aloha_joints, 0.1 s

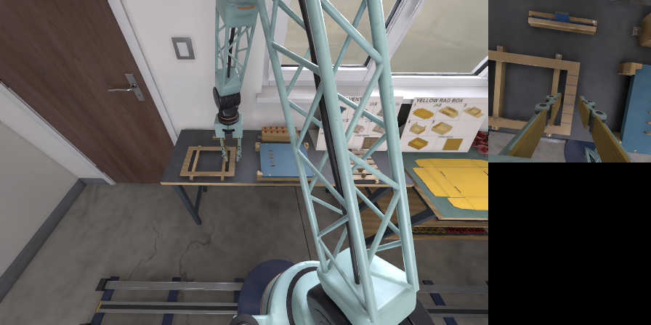R joints -24 38 117 0 26 25, 644 275 55, 0 0 -100, -2 -100 0, 46. Torso joints 13. Base. Head 0 50. Camera 57 210 707, 64 0 -77, 0 -100 0
[-0.422, 0.655, 2.043, -0.006, 0.447, 0.444, 0.26, 0.013, 0.000, 0.000, 0.000, 0.000, 0.877]

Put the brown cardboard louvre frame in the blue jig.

[-0.422, 0.671, 2.050, -0.002, 0.423, 0.439, 0.26, 0.013, 0.000, 0.000, 0.000, 0.001, 0.877]
